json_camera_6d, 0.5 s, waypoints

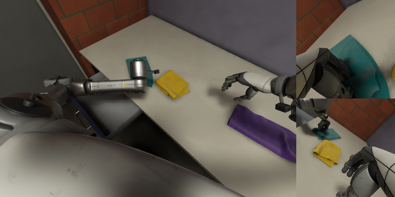R 359 -22 536, -8 41 91, -53 -79 31, 45, tips 14 20 134, 25 81 135, 6 81 135, -12 82 131. L -51 -120 768, 0 50 87, 24 84 -48, 19, tips 16 -33 134, 25 -68 135, 7 -67 135, -11 -68 131. Base. Head 22 58. Camera 1431, 0 -53 -85
{"right": {"position": [0.359, -0.022, 0.536], "rotation": [-0.842, 0.461, -0.280, -0.534, -0.787, 0.309], "gripper": 0.045, "thumb": [0.014, 0.020, 0.134], "index": [0.025, 0.081, 0.135], "middle": [0.006, 0.081, 0.135], "ring": [-0.012, 0.082, 0.131]}, "left": {"position": [-0.051, -0.120, 0.768], "rotation": [0.972, -0.204, 0.118, 0.235, 0.843, -0.484], "gripper": 0.019, "thumb": [0.016, -0.033, 0.134], "index": [0.025, -0.068, 0.135], "middle": [0.007, -0.067, 0.135], "ring": [-0.011, -0.068, 0.131]}, "base": [0.000, 0.000, 0.000], "head": [0.384, 1.011]}

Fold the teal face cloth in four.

{"right": {"position": [0.359, -0.022, 0.536], "rotation": [-0.842, 0.461, -0.280, -0.534, -0.787, 0.309], "gripper": 0.045, "thumb": [0.013, 0.020, 0.134], "index": [0.025, 0.081, 0.135], "middle": [0.006, 0.081, 0.135], "ring": [-0.012, 0.082, 0.131]}, "left": {"position": [-0.049, -0.113, 0.765], "rotation": [0.972, -0.203, 0.119, 0.235, 0.843, -0.484], "gripper": 0.042, "thumb": [0.014, -0.021, 0.134], "index": [0.024, -0.079, 0.135], "middle": [0.007, -0.079, 0.135], "ring": [-0.011, -0.075, 0.131]}, "base": [0.000, 0.000, 0.000], "head": [0.383, 1.011]}
